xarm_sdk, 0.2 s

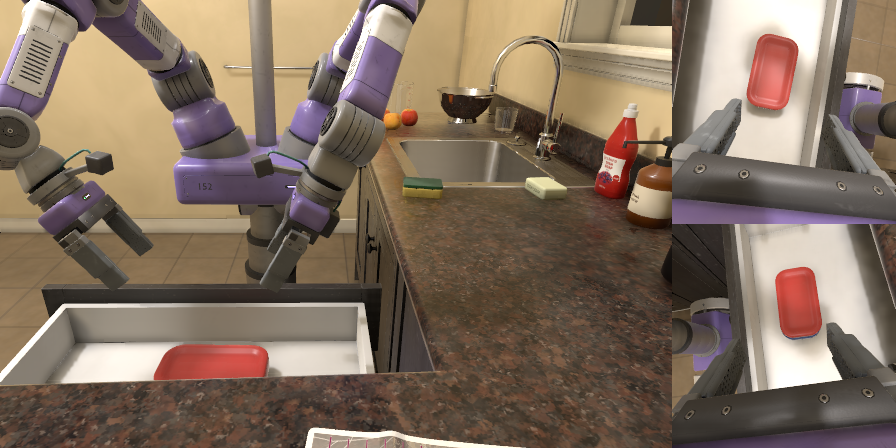R 517 -146 970, 0 58 -81, 100 1 1, 94. L 520 71 969, 1 -48 -87, -100 -1 -1, 94. Camera 1123 138 1304, -91 3 -41, 3 100 2
right.set_servo_cartesian([516.6, -145.5, 970.4, 179.6, -35.5, 90.6])
right.set_gripper_position(850)
left.set_servo_cartesian([519.8, 71.3, 969.1, -179.6, -29.0, -89.7])
left.set_gripper_position(850)

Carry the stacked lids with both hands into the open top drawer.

finish()
